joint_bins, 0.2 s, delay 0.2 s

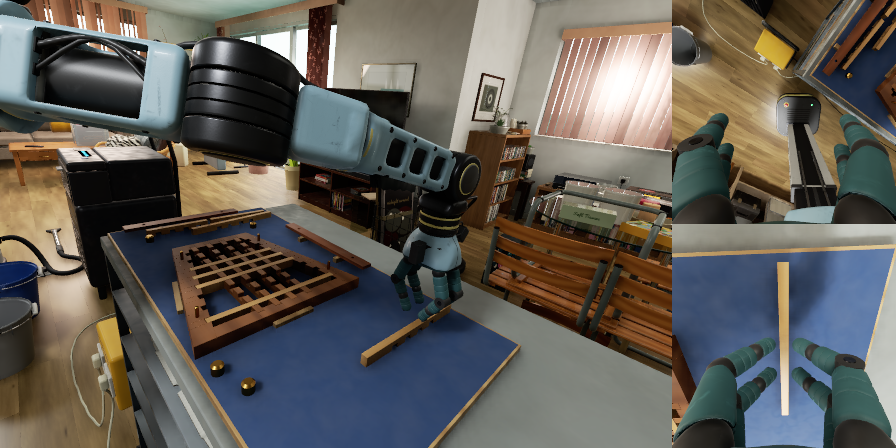R joints 39 87 -56 51 -81 76 -93, 322 -713 65, 0 0 -100, -56 -83 0, 17, tips 19 -16 131, 19 17 131, -19 16 131, -19 -16 131. L joints 119 47 -93 115 -65 98 -21, 385 143 308, 0 0 -100, 0 -100 0, 112, tips 19 66 131, 19 -66 131, -19 -66 131, -19 66 131. Torso joints 747. Base. Camera -172 -666 372, 91 21 -35, 25 -97 8

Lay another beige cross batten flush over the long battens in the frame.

126 123 127 123 128 125 126 38 128 128 128 128 128 128 128 128 128 128 128 128 128 128 128 128 128 128 128 255 128 128 128 128 128 128 128 128 128 128 128 128 128 128 128 128
